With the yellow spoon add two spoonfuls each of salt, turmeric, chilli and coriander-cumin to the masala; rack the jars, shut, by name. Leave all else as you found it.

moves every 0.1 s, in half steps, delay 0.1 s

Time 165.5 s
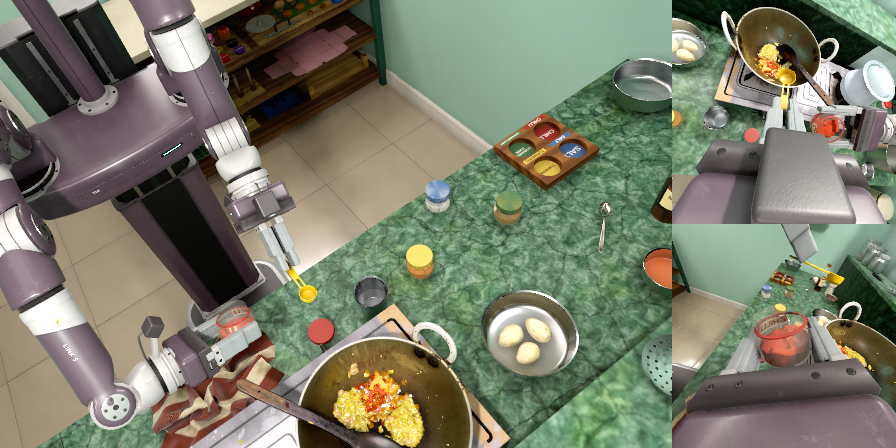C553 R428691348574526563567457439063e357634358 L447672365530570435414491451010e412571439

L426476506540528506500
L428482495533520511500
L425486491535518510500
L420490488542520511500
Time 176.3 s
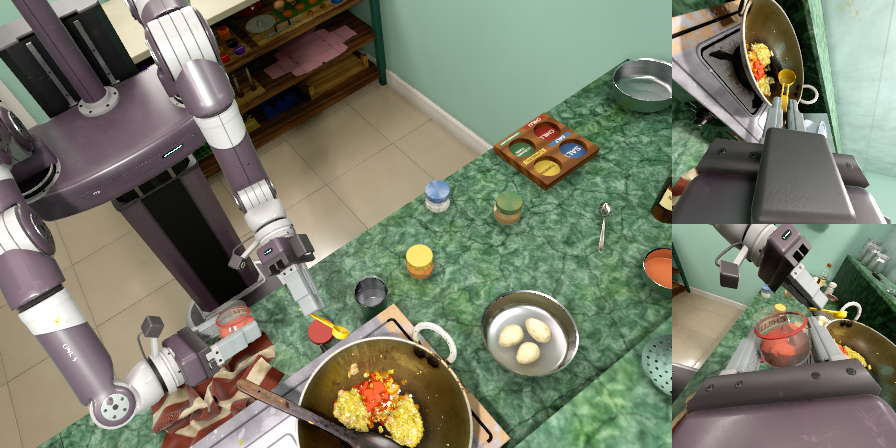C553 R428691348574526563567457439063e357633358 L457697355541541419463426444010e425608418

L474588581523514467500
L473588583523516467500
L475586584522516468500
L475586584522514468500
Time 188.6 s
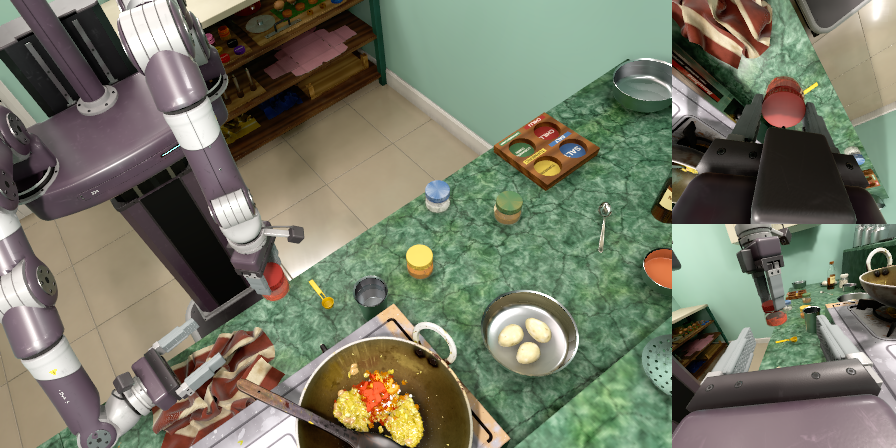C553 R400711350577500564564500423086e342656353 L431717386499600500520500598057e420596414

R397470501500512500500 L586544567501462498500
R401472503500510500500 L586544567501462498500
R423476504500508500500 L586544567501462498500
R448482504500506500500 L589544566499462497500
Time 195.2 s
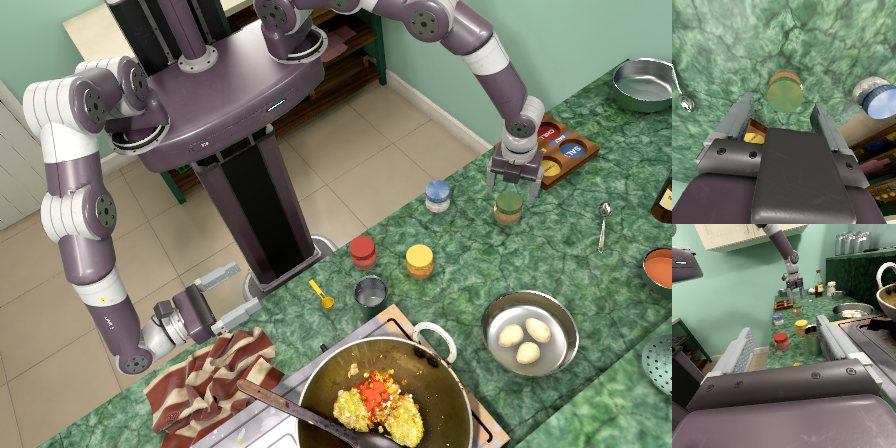C553 R423702373585500552552501415086e372642376 L560742441500600500410500544082e519631461

L496534503
L496540503
L497536501
L497522501
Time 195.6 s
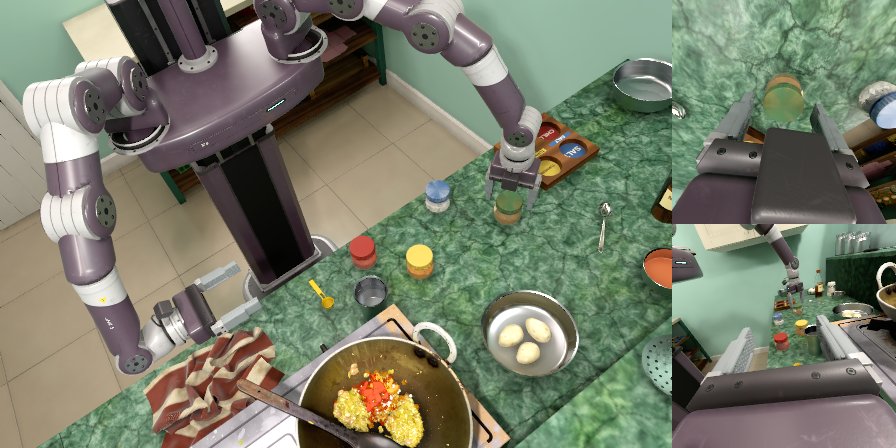C553 R423702373585500552552501415086e372642376 L559750441500600500410500544082e519639460

hold
hold
L499496502500500500468
L499498502
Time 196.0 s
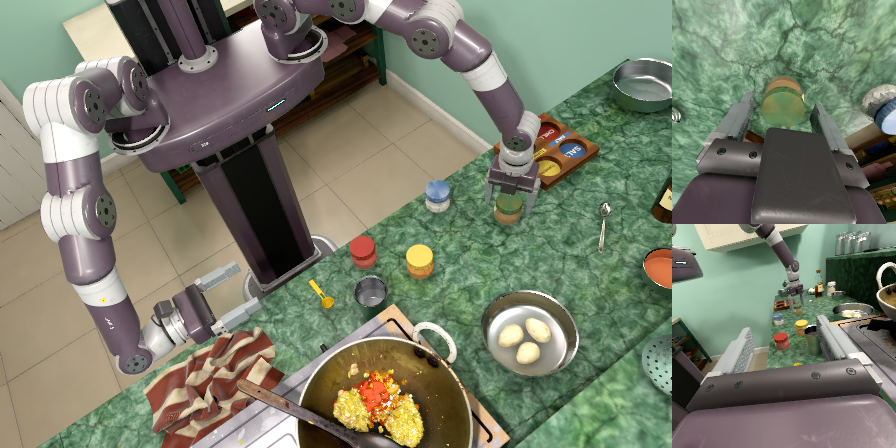C553 R422702373585500552552501415086e372642376 L559751441500600500410500544067e519639460

hold
hold
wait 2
L497476501500500500490
L494452499500502500500
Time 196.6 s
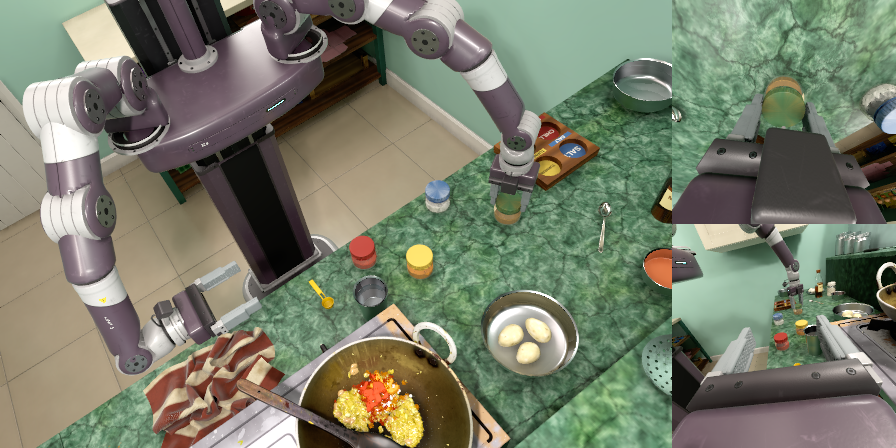C553 R423702373585500552552501415086e372642376 L559750441500600500410500544057e519639460

L477434483500508500500
L454428468500516500500
L436432454500522500500
L425442446500526500500
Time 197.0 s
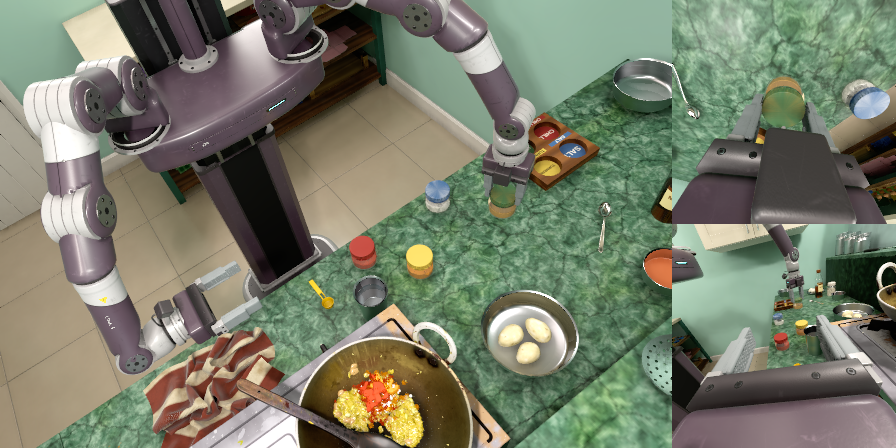C553 R423702373585500552552501415086e372642376 L551735434501600500415501553057e514622456

L421448444500528500500
L421448444501530503500
L422448442501532503500
L422448442499532502500
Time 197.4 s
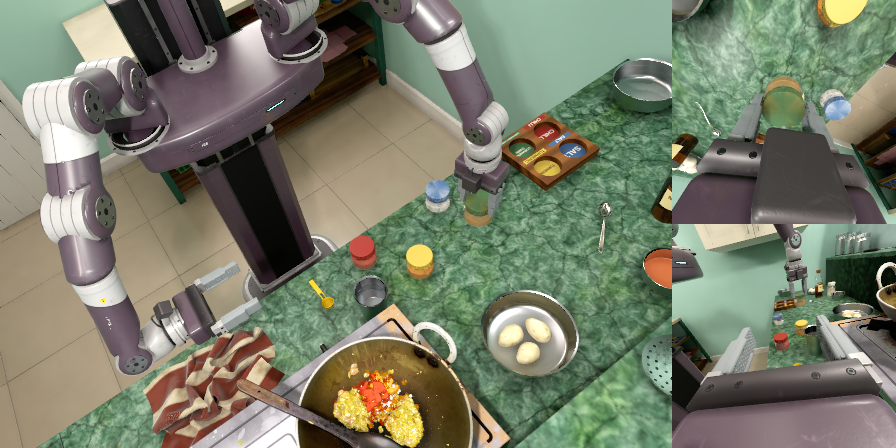C553 R423702373585500552552501415086e372642376 L534724421501600500429500570057e503610448

L421448444499532502500
L421448444499532502500
L425448446499530502500
L430452448499528502500
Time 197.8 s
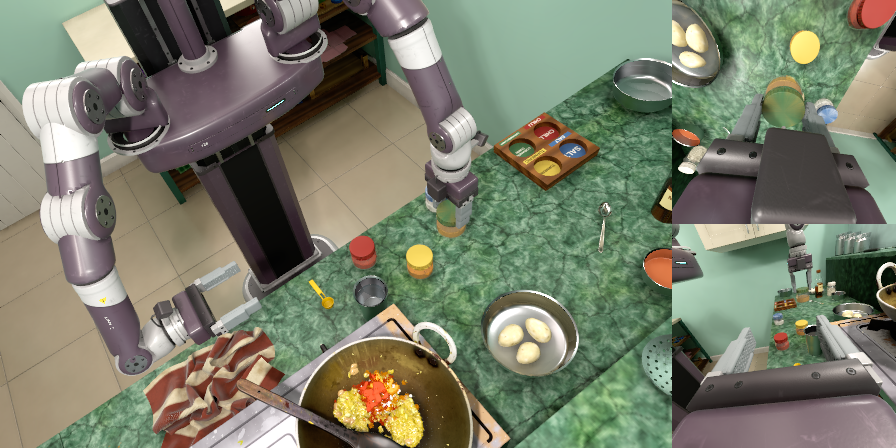C553 R422702373585500552552501415086e372642376 L518713409501600500447500585057e491600442

L447464460500522500500
L464474474500516500500
L482486488
L495494497
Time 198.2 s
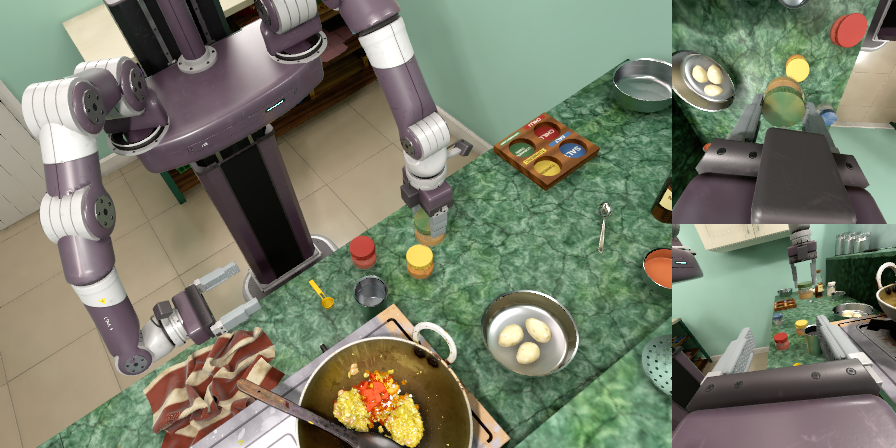C553 R422703373585500552552501415086e372642376 L510708402501600500458500591057e485597440

hold
hold
hold
B499493500
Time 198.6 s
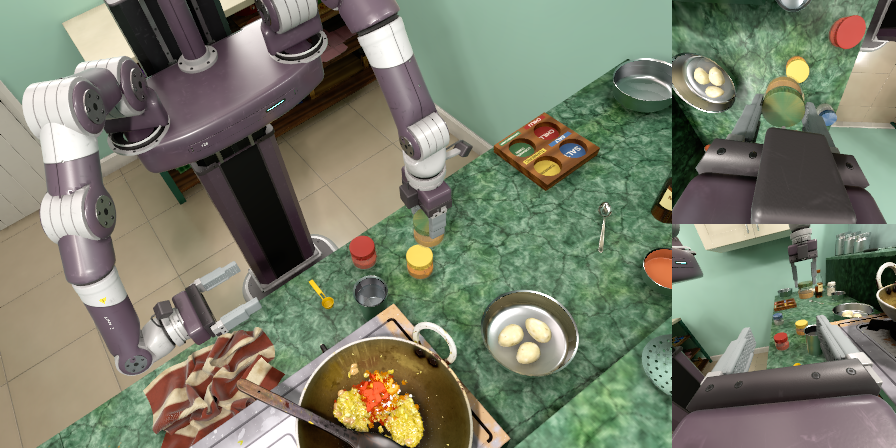C553 R422702373585500552552501415086e372642376 L510708402500600500458500591057e484597440

B497481501
B495469501
B493458501
B492449501
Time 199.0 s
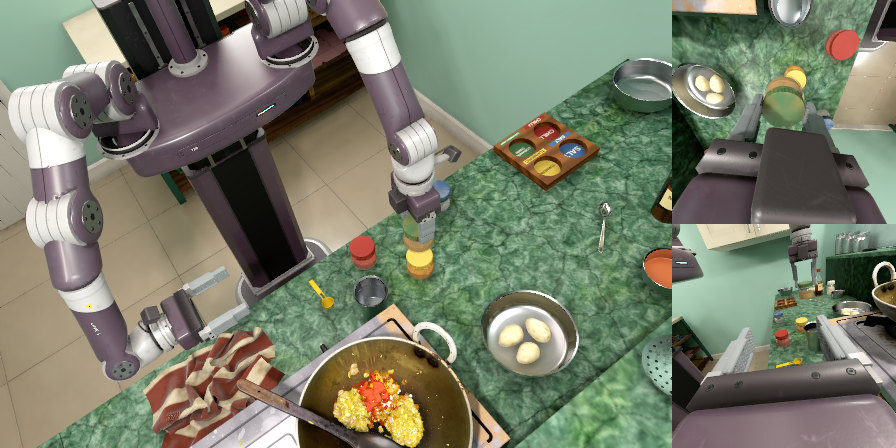C553 R412702369585501552552501415086e360642370 L499708397500600500458500591057e473596435

B491443502
B491441502
B491442501
B492446501
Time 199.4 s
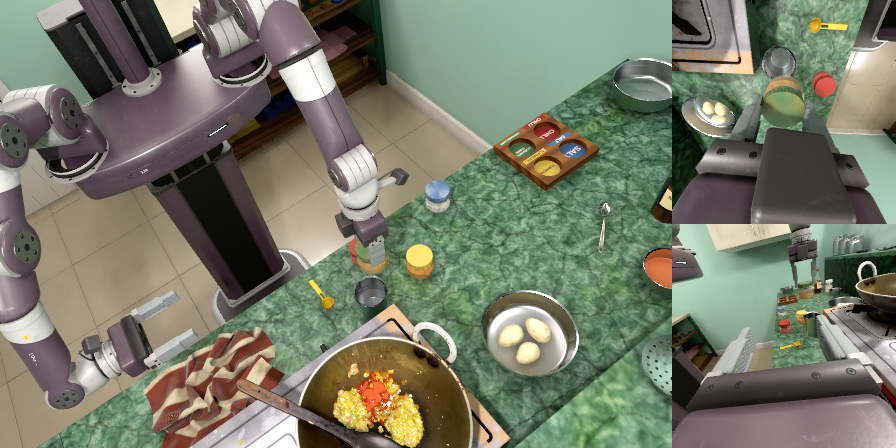C553 R391702359585500552552501415086e344642362 L478707388501600500457500590057e456597427

B493453501
B494463501
B496474501
L505500507499500502500 B498487500
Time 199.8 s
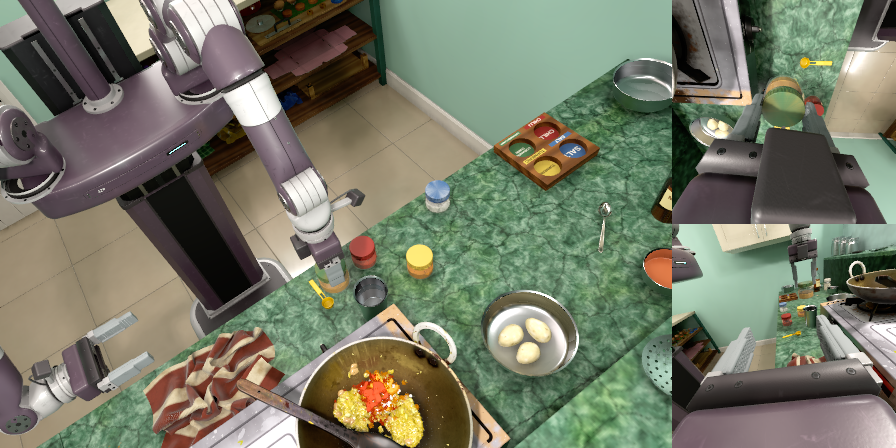C553 R372703350585500553553501415086e323642352 L459707379501600500457500590057e435597418

L506500506
hold
hold
hold
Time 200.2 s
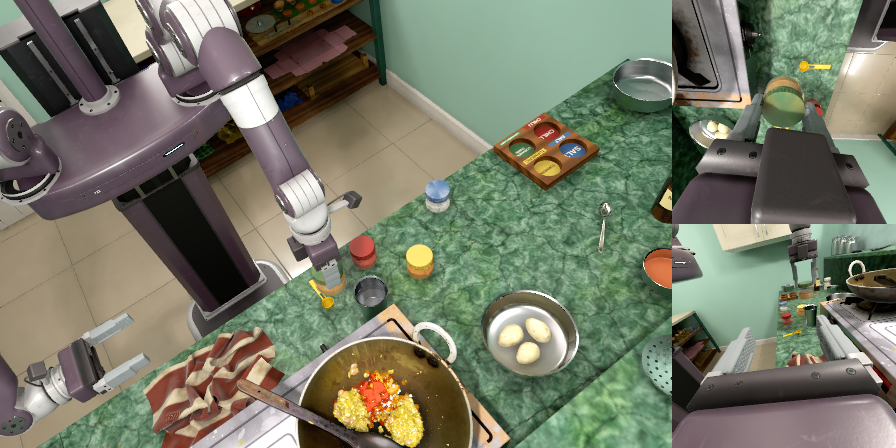C553 R373702350585501553553501415086e322642352 L460708380500600500457500590057e434597417

hold
hold
hold
hold
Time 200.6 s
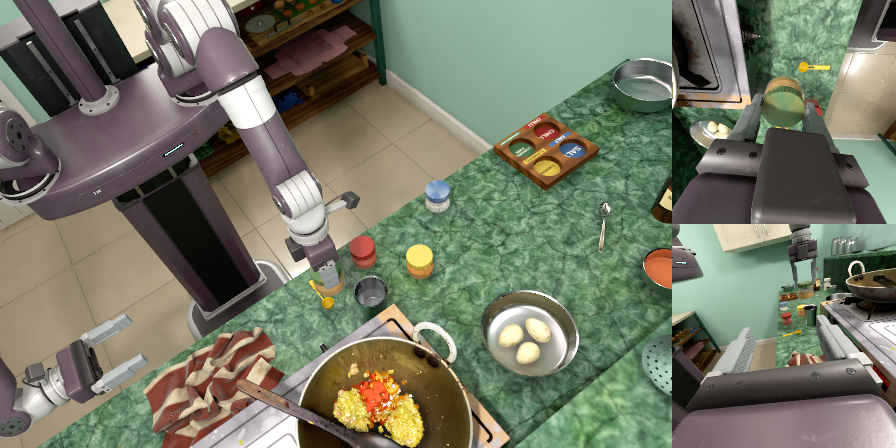C553 R372703350585500553553501415086e322642352 L459707379500600500457500590057e434597417

hold
hold
hold
R504500502 L495498502500504500500
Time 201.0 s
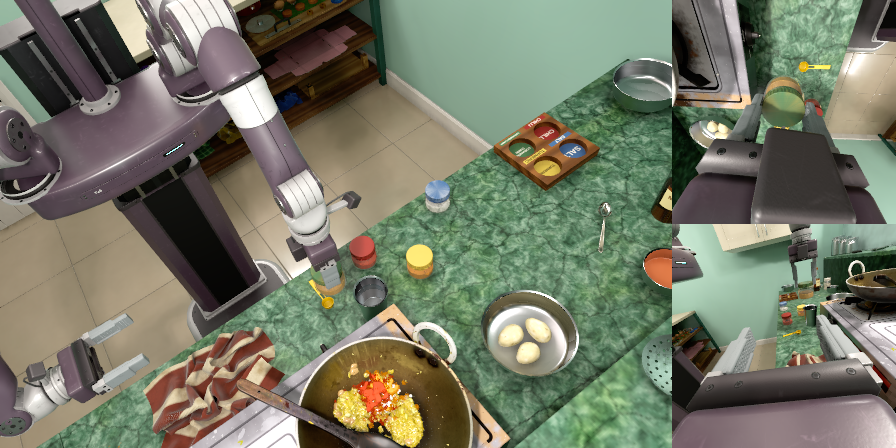C553 R372702350585500553553501415086e322642352 L459708379500600500457500590057e434597417

R524504502500496500500 L479498493500524500500
R550512504500492500500 L458498482500548500500
R576520503500490500500 L437498470500570500500
R592524502498488499500 L422498463500586500500
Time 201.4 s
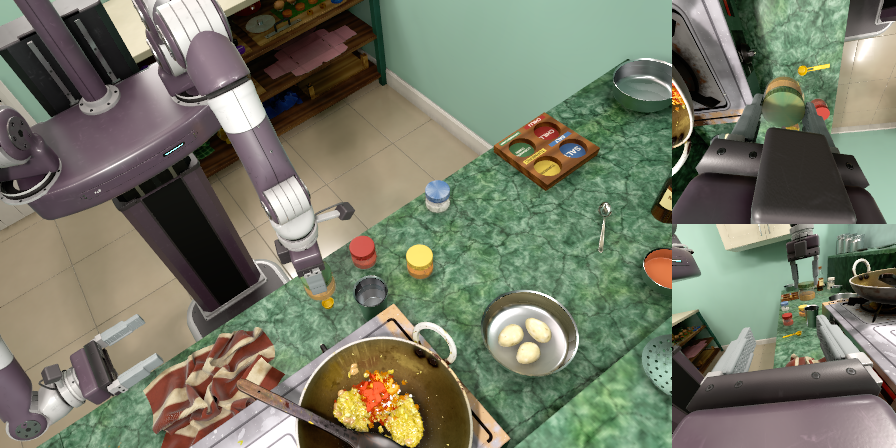C553 R383705350582500557557501418086e330647351 L451707375500600500489500599057e429596414

R598526503498486499500 L416498461499594502500
R600526504500486500500 L415498460499596502500
R602526505500488500500 L416498461499594502500
R600524513500490500500 L420498463499588502500
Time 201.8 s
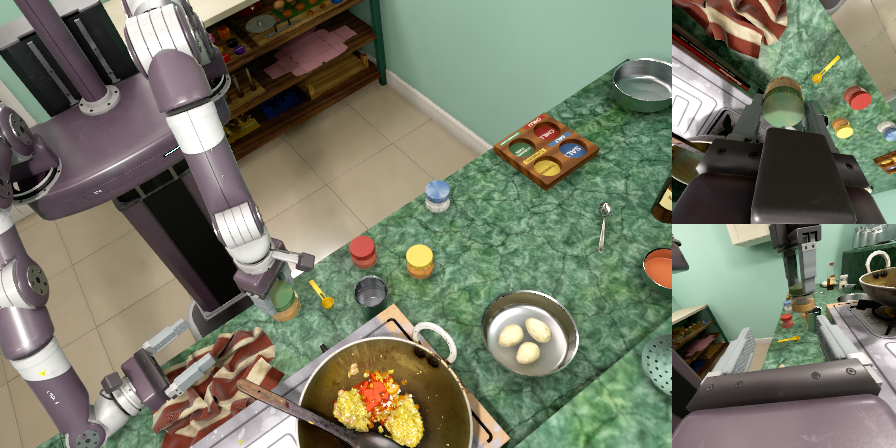C553 R404711350574500567567500426086e345660353 L432707365500600500557500582057e418597409

R592516536500494500500 L435498474499572502500
R581506553 L455498482498550499500
R559500550497502501500 L477498492498526499500
R537498536 L494498499499508502500
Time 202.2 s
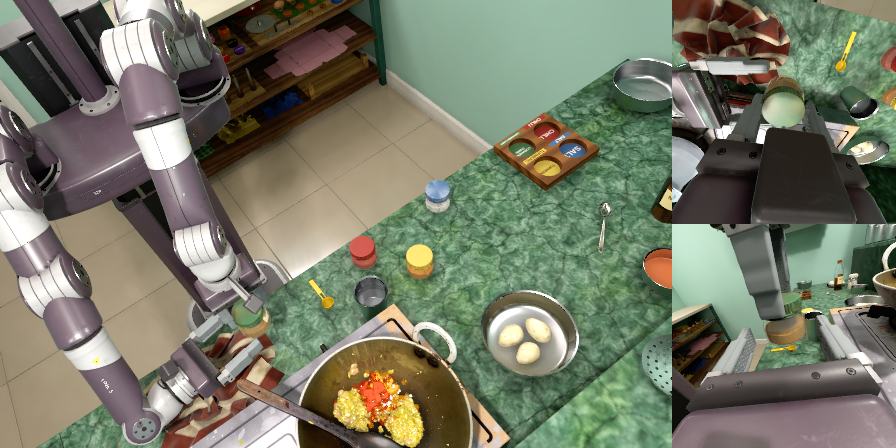C553 R421714359572500569569500428086e356663359 L422708360501600500585499553057e412598407

R517498518
hold
L499498502
hold
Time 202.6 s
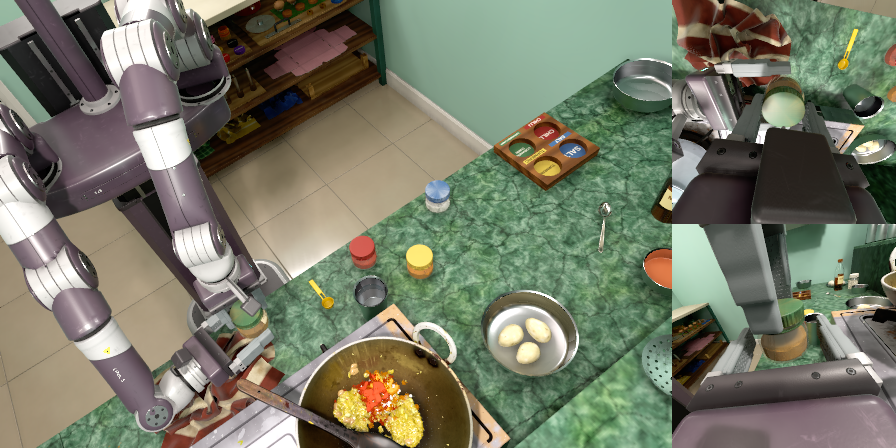C553 R424714361572500569569500428086e357662360 L422708360500600500585500553057e412598407

hold
hold
R508500511
R516502518
R511502513
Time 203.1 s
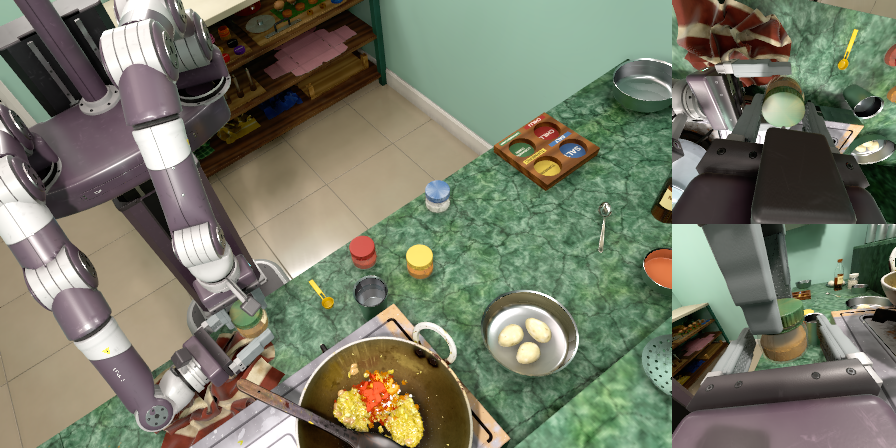C553 R424714362573500569569500427086e357662360 L422708360500600500585500553057e412598407

hold
hold
R499496502500500500469
hold
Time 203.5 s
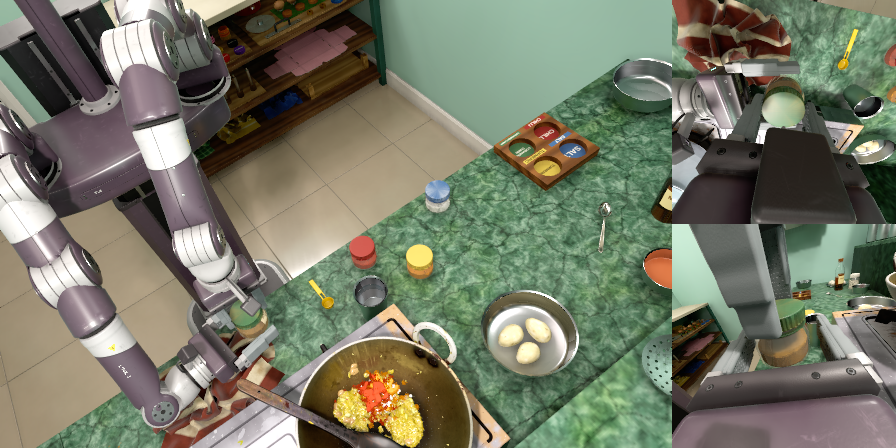C553 R426714363572500569569500428077e358663361 L422708360500600500585500553057e412598407

hold
R501498503
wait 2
L498498504500482500500
L498498504500462500500
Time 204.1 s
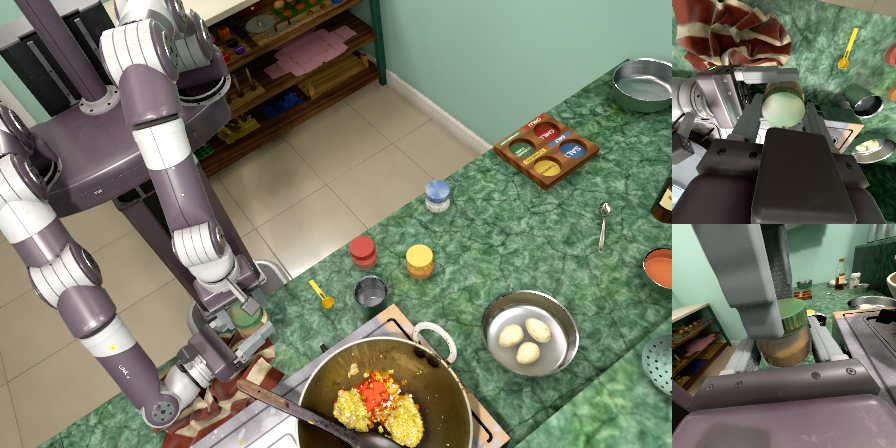C553 R426714363572500569569500428063e358663361 L422708360500600500585500553057e412598407

L498498504502434501500
L498498504502408501500
L498498504502396501500
L500498504502394501500
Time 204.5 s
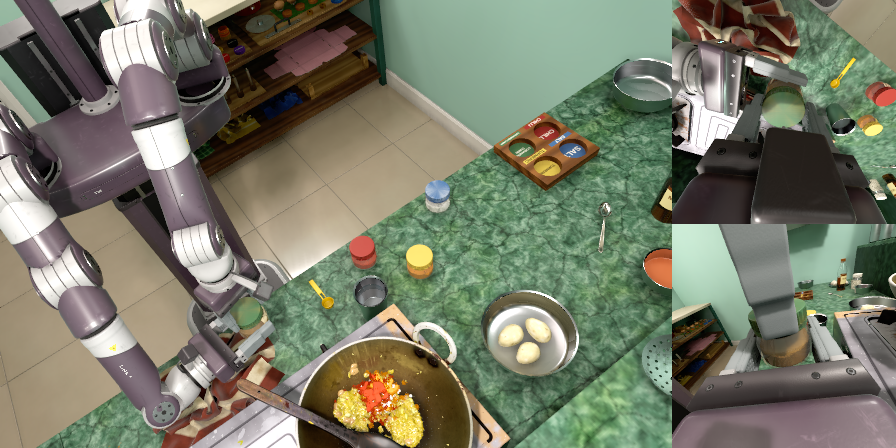C553 R426714363572500570570500428063e358663361 L422707360500600500544500590057e412598407

L500498504502394501500
L500498504502394501500
L499498506502394501500
L499498506502394501500
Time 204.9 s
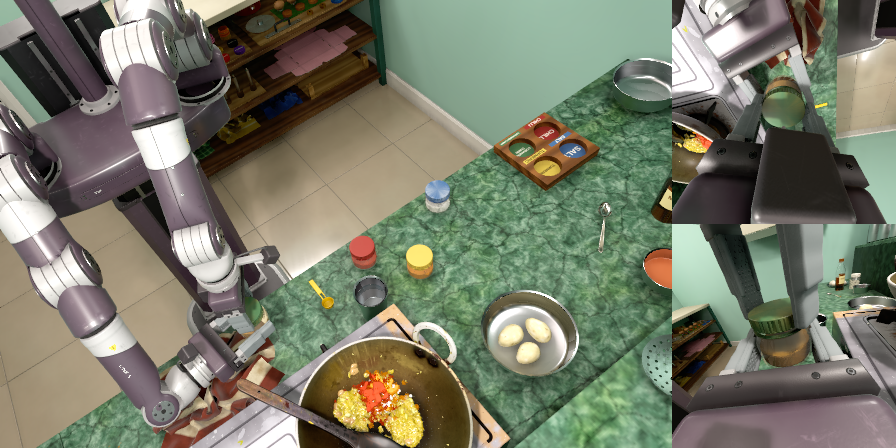C553 R426714363572500569569500428063e358663361 L422707360500600499466501594057e412598407

L499498506502394501500
L499496506504394502500
L499498506503392504500
L499498506503392504500
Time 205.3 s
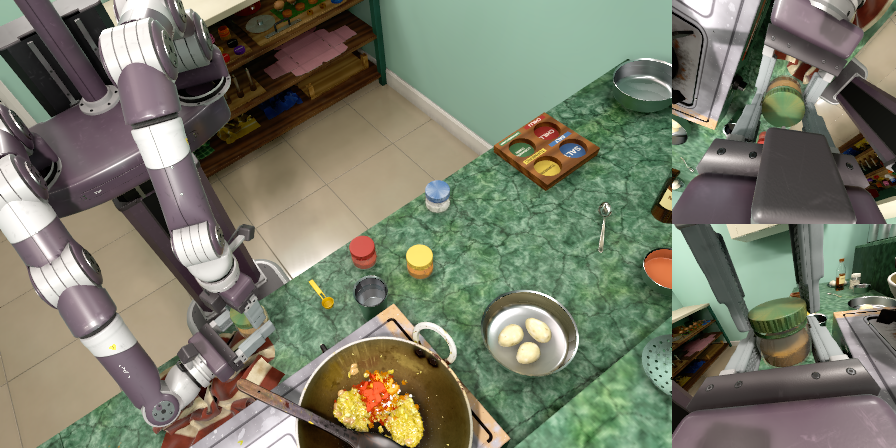C553 R426714364572500569569501428063e358662361 L422707360501600499408501540057e412598407

L496498507504394502500
L496496507504394502500
L496498507503394504500
L496498507503394504500
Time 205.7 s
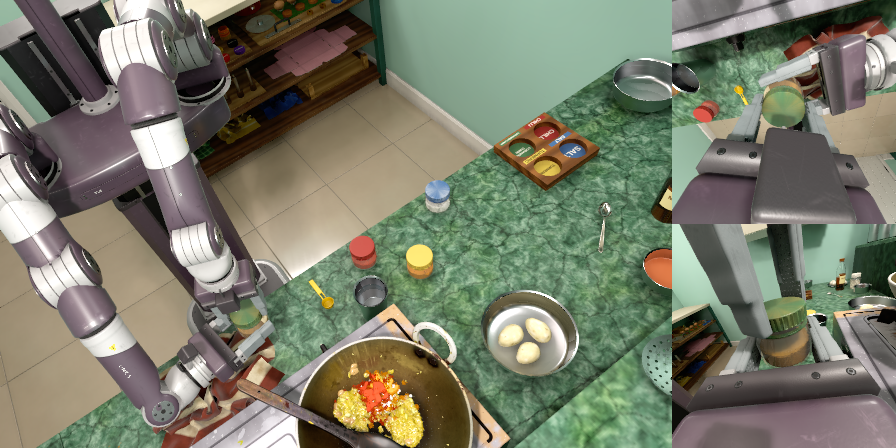C553 R425714364572500569569500428063e358662361 L422707360501600499408501461057e412598407

L496498507503394504500
L496498507501394503500
L496496507500394504500
L496496507502394505500
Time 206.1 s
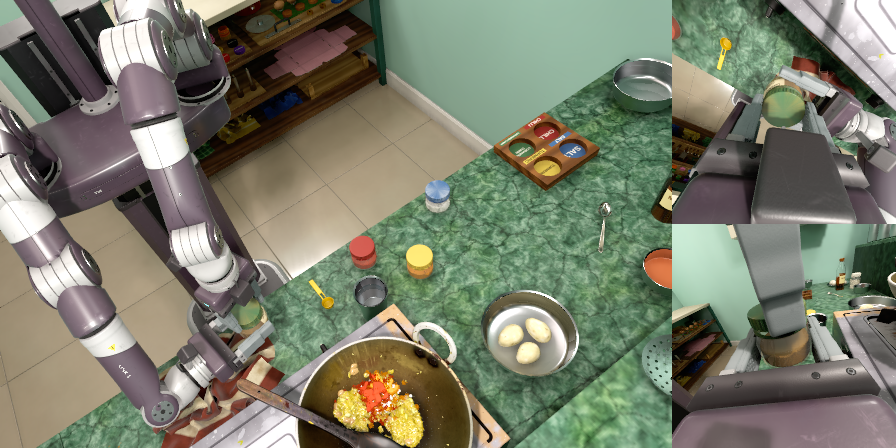C553 R425714363572500569569500428063e358662361 L423707360502600499465500406057e412598407

L495498504502394505500
L495498504501394503500
L495496504501394503500
L495496504500394504500
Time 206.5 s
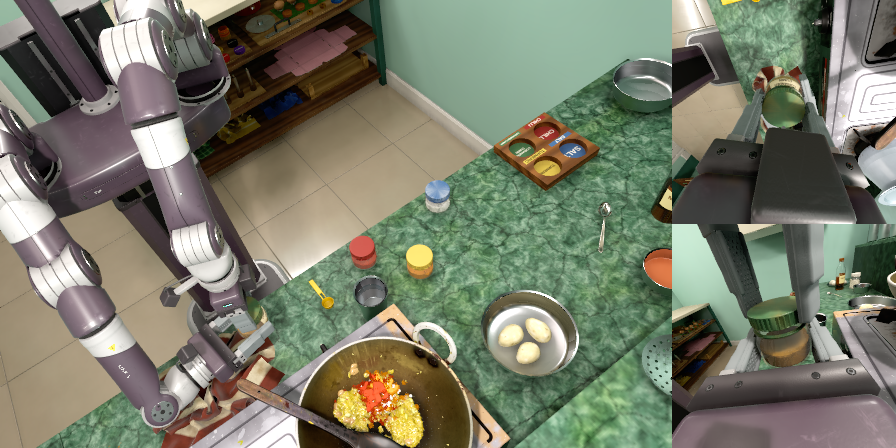C553 R425714363572500569569500428063e358662361 L423707360501600500534499406057e412598407

L495498504500394504500
L497496505501398503500
L498490504500426500500
L498486504500460500500
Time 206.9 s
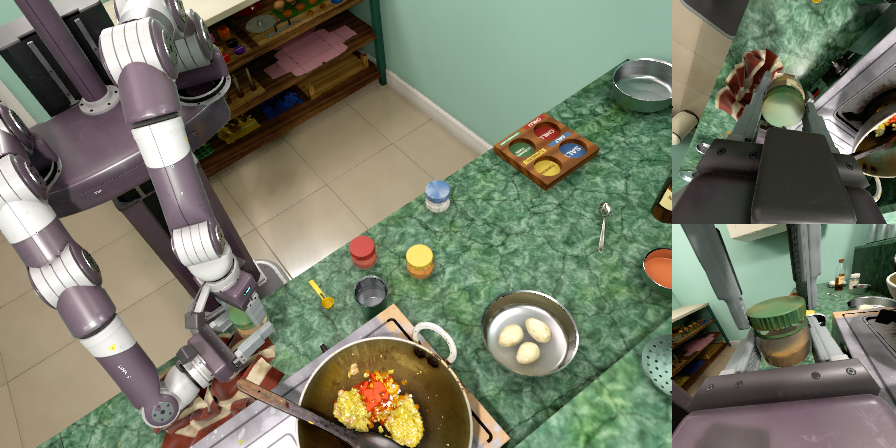C553 R426714363572500569569500428063e358663361 L422707360500600500591500459057e412598407

L498490504500482500500
hold
L499498502
hold
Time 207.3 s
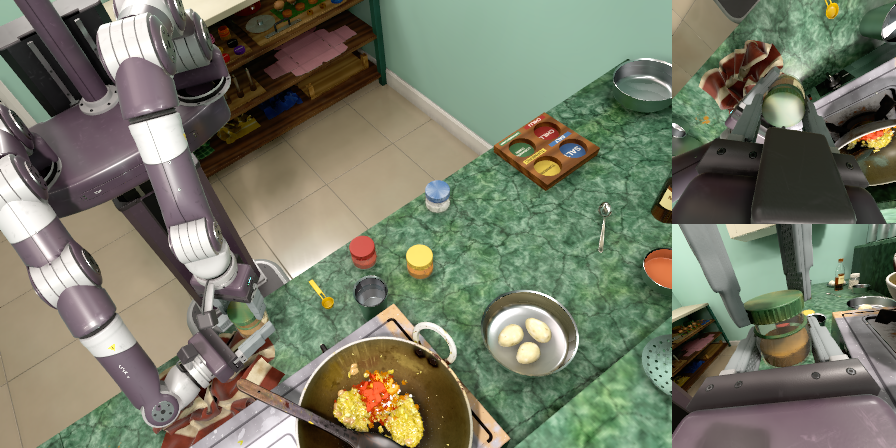C553 R426714363572500569569500428063e358662361 L422705360500600500597500477057e412597408

L499494502500502500500
L501474503500510500500
L502450505500524500500
L510440515500548500500
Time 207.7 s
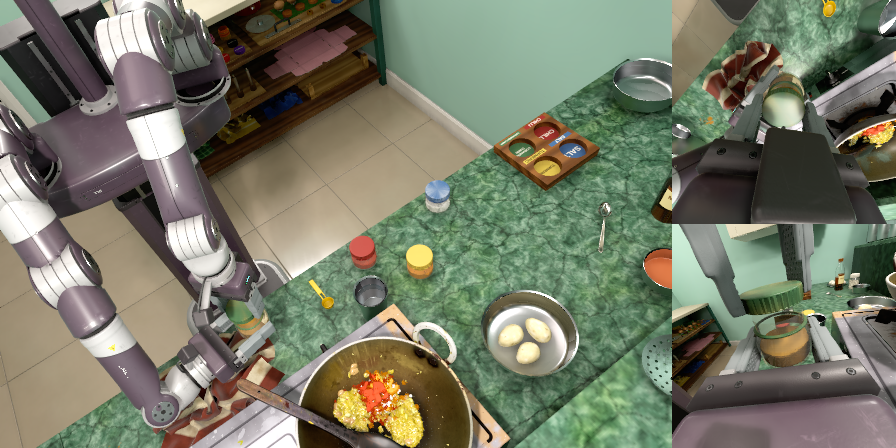C553 R426714363572500569569500428063e358662361 L422700360500600500595500468057e411593410

L522448526500570500500
L543488542500572500500
R499496502 L560534557503564499500
R495480497492500498500 L568556564501560498500
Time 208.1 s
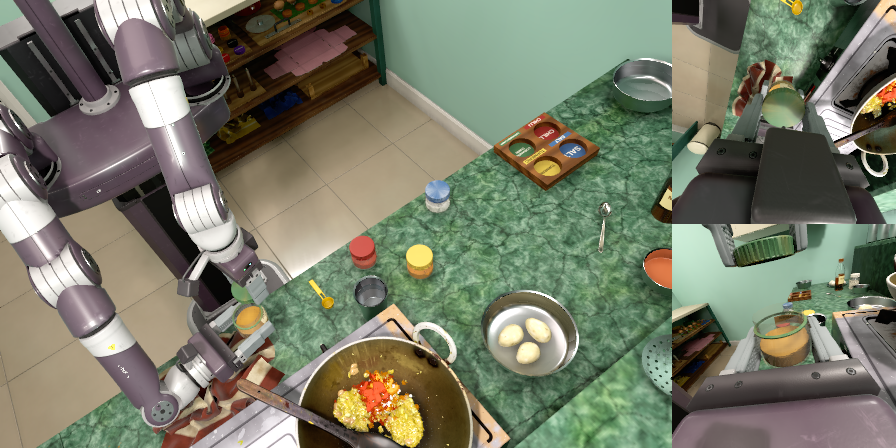C553 R426714363572500569569500428063e358662361 L431697369500600500567500426057e416589415

R490462493486500497500 L569560562498560499500
R486450492481498497500 L564568555501566498500
R483446493478498495500 L554578538501574498500
R486444488476498494500 L536588508499584497500
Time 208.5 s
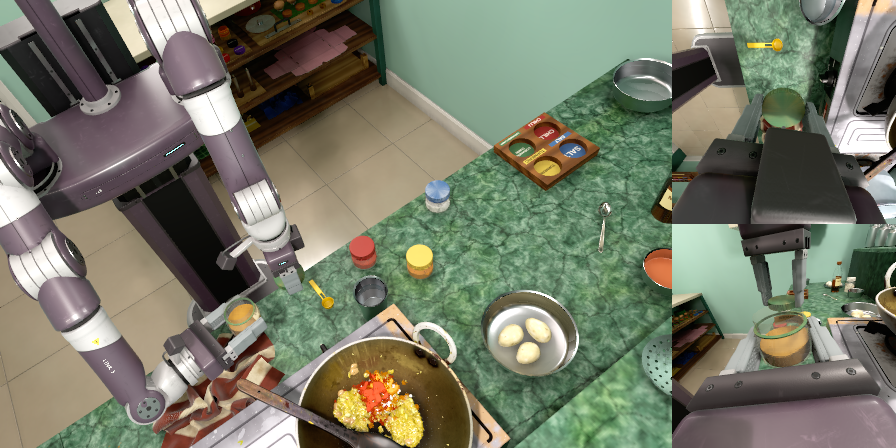C553 R424706361573507568568490428063e358652359 L443710379499600501530501405057e424594415

R492446482475498496500 L519598481499590497500
R502454476475498496500 L506604467499590497500
R511464472474498493500 L499604468498588499500
R519470469474500493500 L498606478498588499500
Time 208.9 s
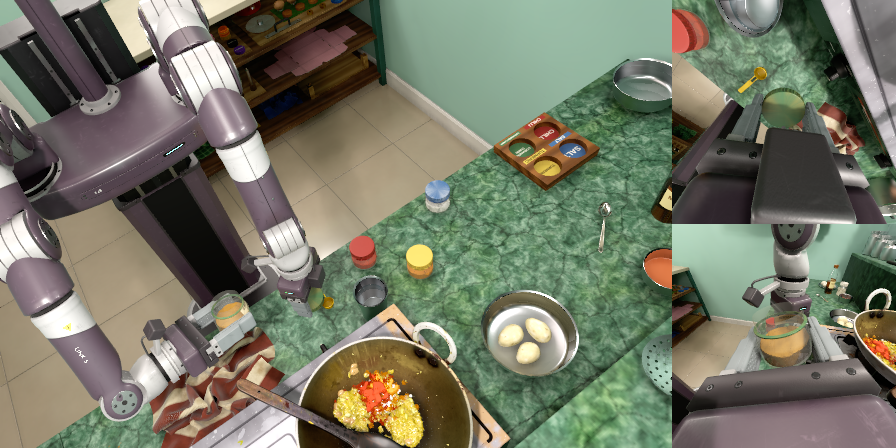C553 R424695356573517566568472432063e356636359 L447735375500600501457501410057e431618407

R524474468473500495500 L499606490496582500500
R522480471477500497500 L499600497496562500500
R519486478481500497500 L497588501498538499500
R508490489 L497562501498518499500
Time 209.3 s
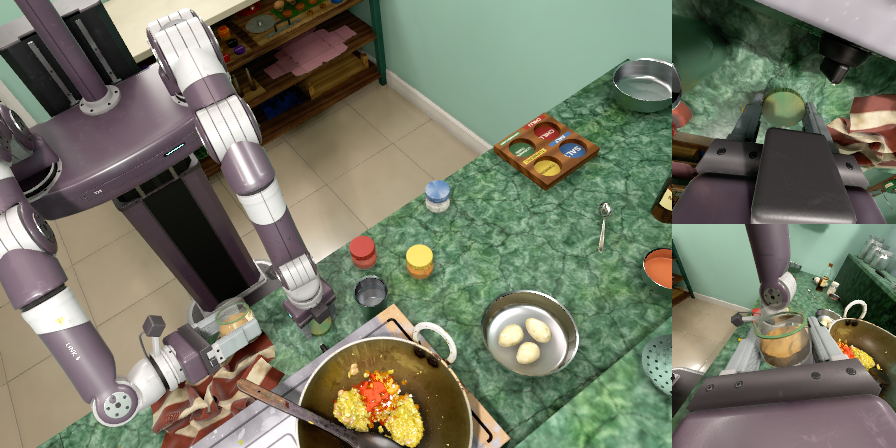C553 R429692349573526563567458439063e357633358 L448757374499600501421500439057e432638404

L498538499498506499519
L498518499
R498498504 L497504501
hold
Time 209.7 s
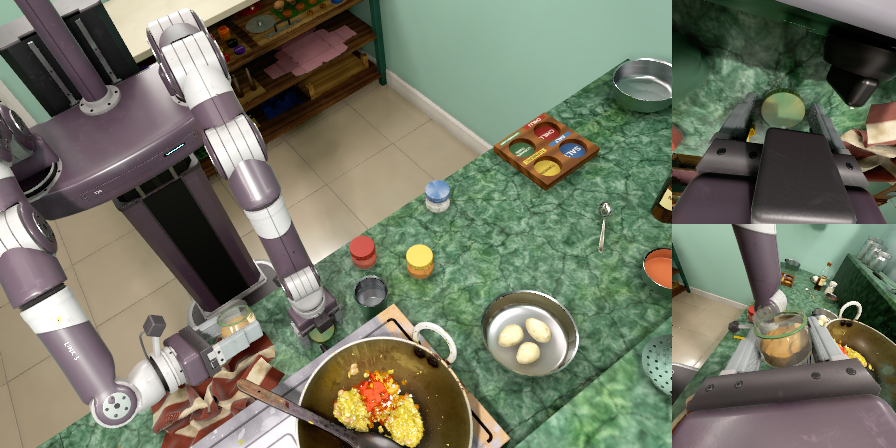C553 R429691349574526562567458439063e357633358 L447762373500600500419500441076e432644404

hold
hold
L499474502498500499500
L498450504495500497500
L499440515481504490500
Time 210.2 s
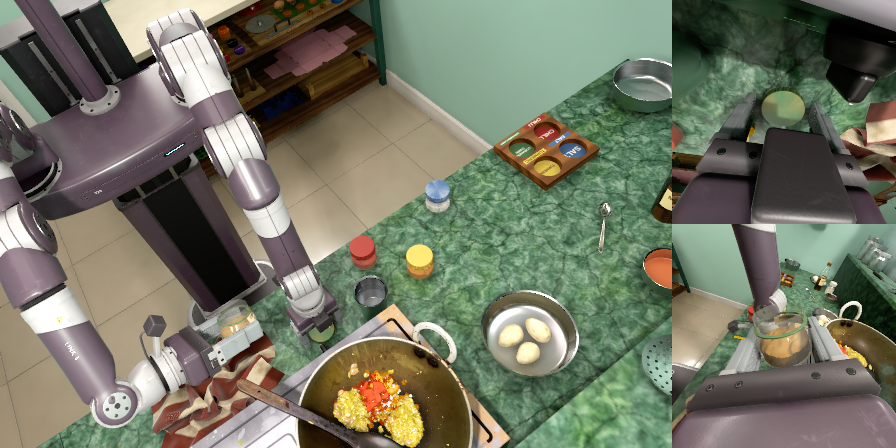C553 R429691349574526562567458439063e357633358 L447761373500600500419500441076e432642404

L495442534467508482500
L489464562458508477500
L485488587453504473500e493490551
L483498598455502469500
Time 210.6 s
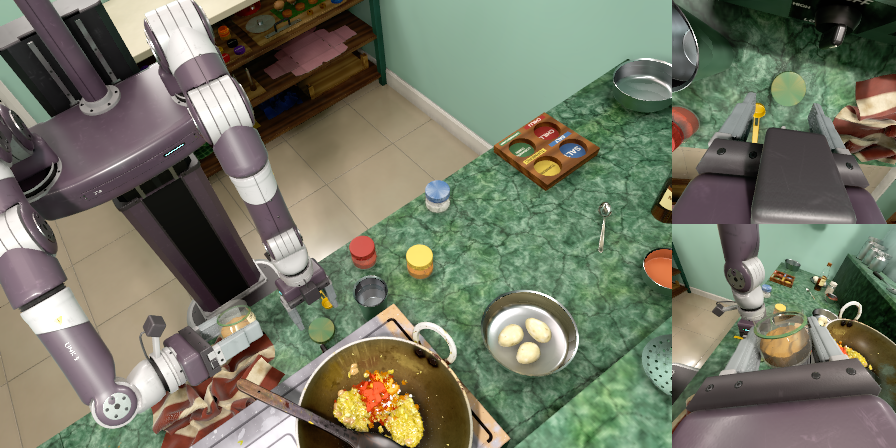C553 R429691349573526563567458439063e357633358 L446750380512597477417497445076e431626409

L485500594460502469460
L489500576468500476460
L490498552477500483460
L495500527490500490500
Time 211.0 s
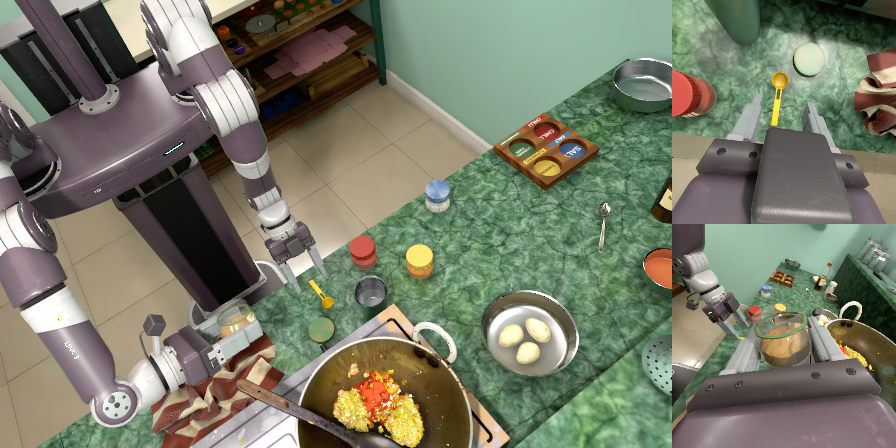C553 R429691349574526562567458439063e357633358 L442749401531580449415499447035e430636420

hold
hold
hold
hold
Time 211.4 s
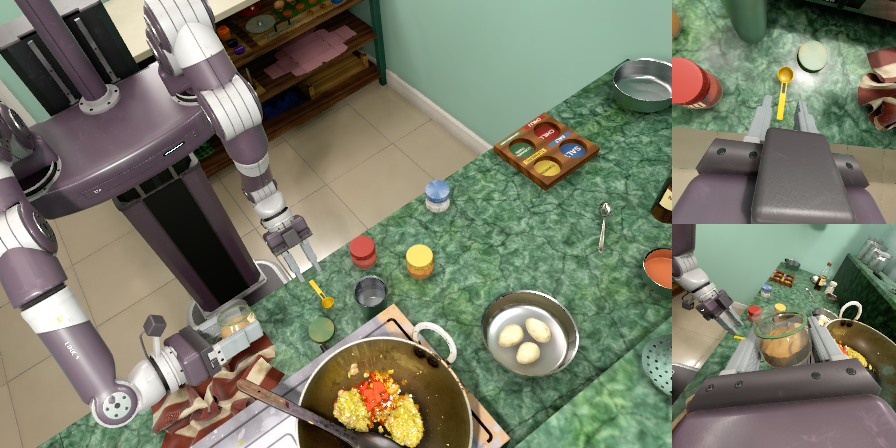C553 R429691349574526562567458439063e357633358 L442749402534578447415500447034e430637421

hold
L501512498486498492500
L503524495472498485500
L503528495468498480500
L505526496469496481500
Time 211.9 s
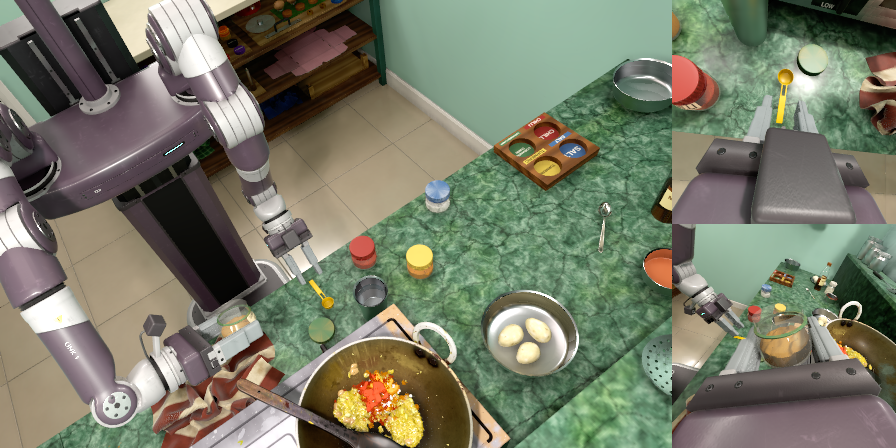C553 R429691349574527562567458439063e357633358 L443752402538570440416500446034e429645422

L501522498476498485500
L499518502485500490500
L498516504491500495500
L499514502495500497500
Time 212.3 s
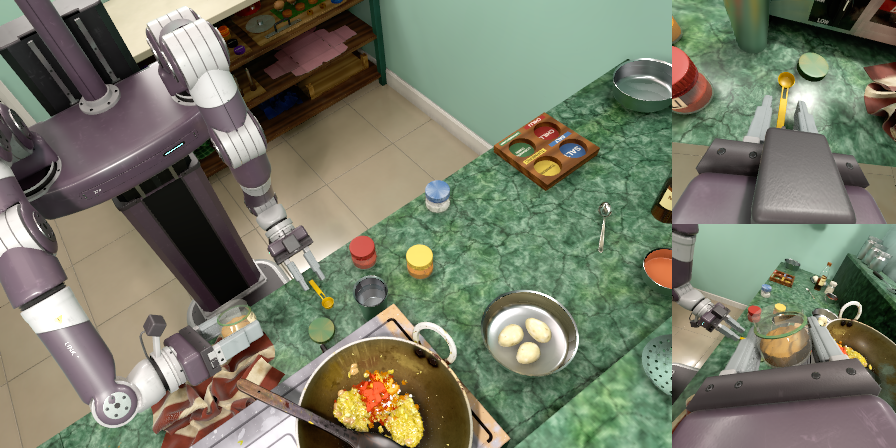C553 R429691349574527562567458439063e357633358 L443758401547553429417500445034e425662426

L499508502
hold
hold
L499500502500500500466
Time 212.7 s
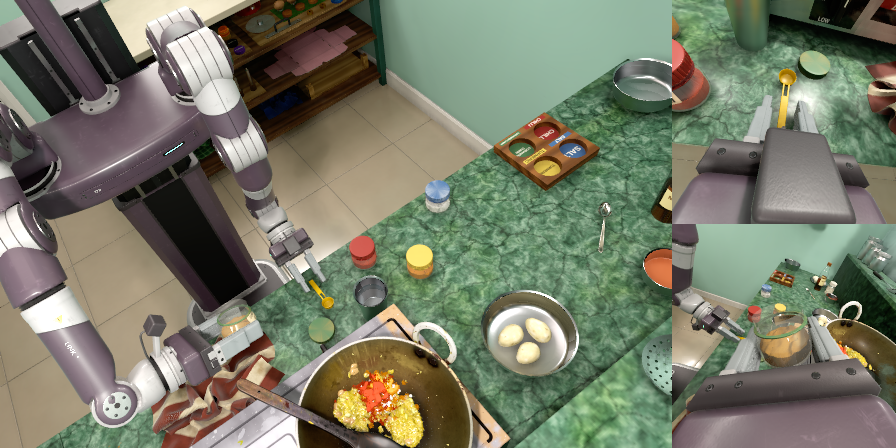C553 R429691349574526562567458439063e357633358 L443760401547551428417500445034e425664427

hold
L497500501
hold
hold
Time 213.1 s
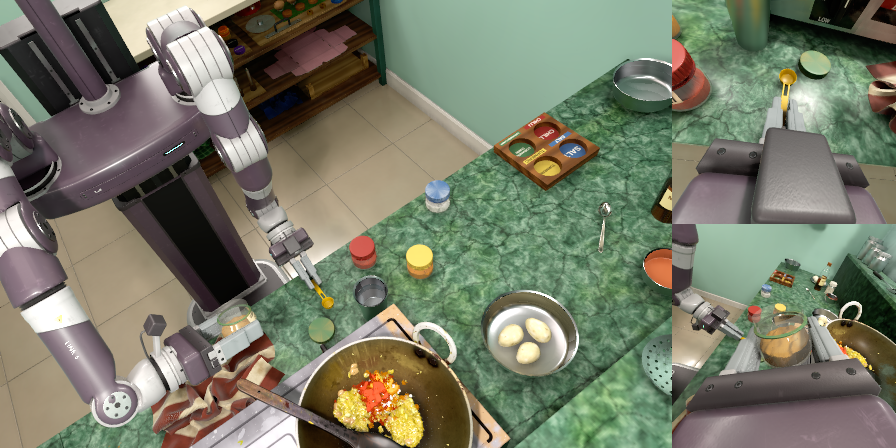C553 R429691349574526562567458439063e358633358 L443760401548551428417500445010e424664427

hold
L497472501502500501500
L500442500504500505500
L501414498515500510500
L501396498525500516500
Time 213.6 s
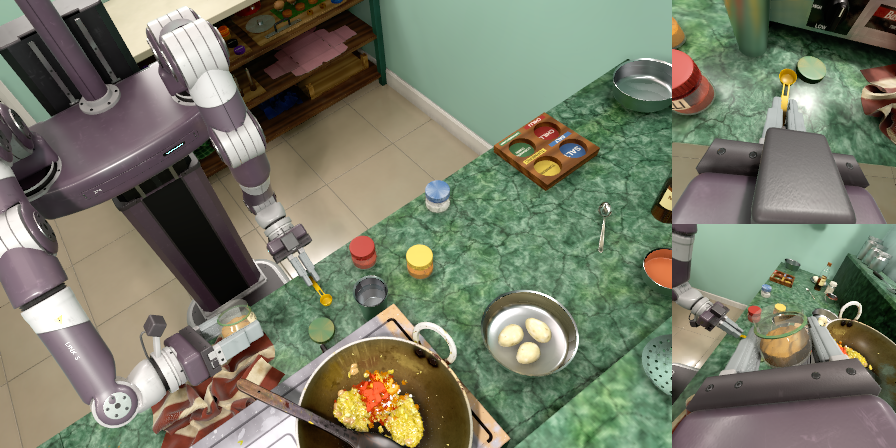C553 R429691349573526562567458439063e357633358 L443752401546555430417500445010e427649424

L501386498531500519500
L501384498532502520500
L498384492534504521500
L492386482536508522500
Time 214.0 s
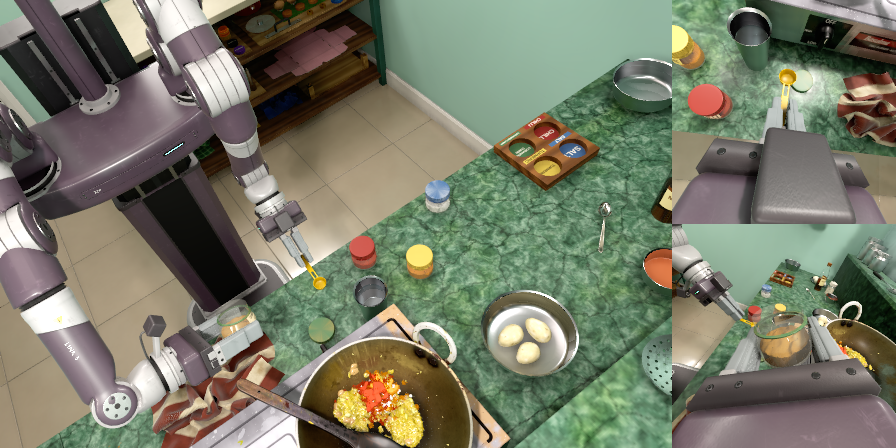C553 R429691349573526563567458439063e357633358 L444727400536576445416500446010e427610424

L481392464538514523500
L471396453537518520500
L463398446528520515500
L459400441519520510500
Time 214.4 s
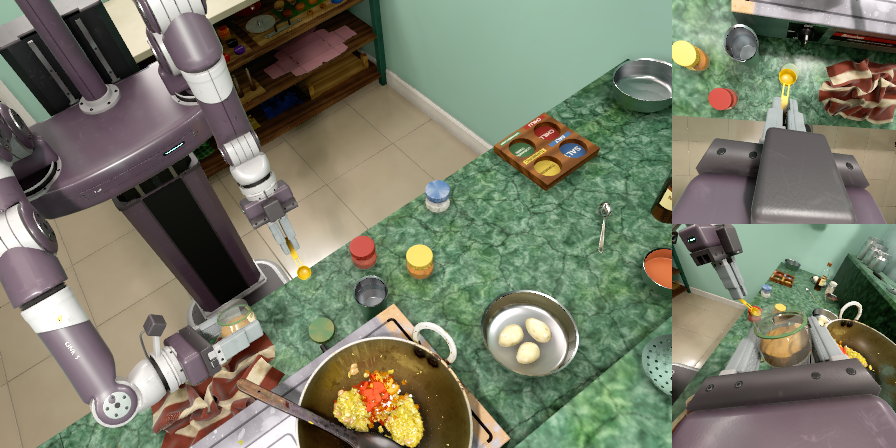C553 R429691349574526562567458439063e357633358 L439704392518592464411500455010e418582431

L455400439512520504500e457446529
L449400438504520502500
L445400438499520502500
L447402437499520502500
